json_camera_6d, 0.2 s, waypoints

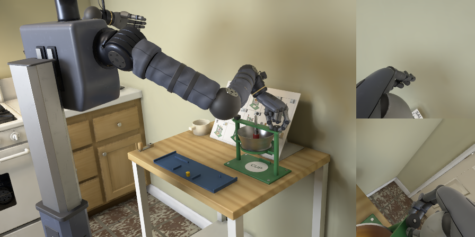R 363 30 1299, 8 94 33, 81 13 -57, 19, tips 13 30 124, 24 64 125, 6 65 125, -9 41 59, -21 41 54. L -158 -439 1555, 99 10 3, 1 17 -98, 96, tips 15 12 123, 21 -106 124, 4 -106 125, -13 -107 122, -28 -104 102. Base. Camera 693, -8 -94 -33
{"right": {"position": [0.363, 0.030, 1.299], "rotation": [0.582, -0.312, 0.751, 0.809, 0.127, -0.574], "gripper": 0.019, "thumb": [0.013, 0.030, 0.124], "index": [0.024, 0.064, 0.125], "middle": [0.006, 0.065, 0.125], "ring": [-0.009, 0.041, 0.059], "little": [-0.021, 0.041, 0.054]}, "left": {"position": [-0.158, -0.439, 1.555], "rotation": [0.103, -0.980, -0.170, 0.013, 0.172, -0.985], "gripper": 0.096, "thumb": [0.015, 0.012, 0.123], "index": [0.021, -0.106, 0.124], "middle": [0.004, -0.106, 0.125], "ring": [-0.013, -0.107, 0.122], "little": [-0.028, -0.104, 0.102]}, "base": [0.000, 0.000, 0.000]}

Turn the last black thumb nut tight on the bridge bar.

{"right": {"position": [0.362, 0.031, 1.298], "rotation": [0.623, -0.308, 0.720, 0.778, 0.144, -0.612], "gripper": 0.004, "thumb": [0.017, 0.044, 0.120], "index": [0.023, 0.057, 0.123], "middle": [0.006, 0.058, 0.123], "ring": [-0.010, 0.042, 0.057], "little": [-0.021, 0.042, 0.052]}, "left": {"position": [-0.158, -0.439, 1.554], "rotation": [0.103, -0.980, -0.171, 0.012, 0.173, -0.985], "gripper": 0.096, "thumb": [0.015, 0.012, 0.123], "index": [0.021, -0.106, 0.124], "middle": [0.004, -0.106, 0.125], "ring": [-0.013, -0.107, 0.122], "little": [-0.028, -0.104, 0.102]}, "base": [0.000, 0.000, 0.000]}
